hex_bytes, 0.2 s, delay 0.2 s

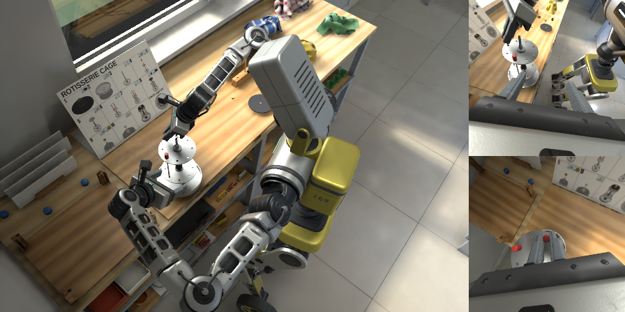R -160 1027 811, -52 86 0, 0 0 100, 12. L -122 964 591, 43 57 69, 85 0 -53, 80. Base. Camera 1276, 5 81 58, 100 -7 0

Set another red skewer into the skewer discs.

80180280A800800800FFA80080080080080080045D800800800
